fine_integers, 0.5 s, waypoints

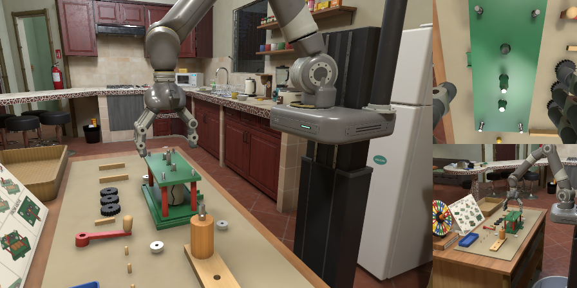R 517 -94 203, 0 0 -100, 100 -9 0, 128, tips 0 -77 176, 30 75 178, 0 74 178, -30 74 178. Base. Camera 754 646 412, -46 -85 -26, -88 47 0
51655,-9368,20259,-23171,-21194,17,12767,0,-7671,17631,3034,7456,17839,0,7425,17801,-3034,7450,17836,0,0,0

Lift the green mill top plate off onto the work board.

51626,-9412,14264,-23185,-21199,6,11833,0,-7171,17632,3034,7150,17834,0,7051,17795,-3034,7145,17831,-17,0,2
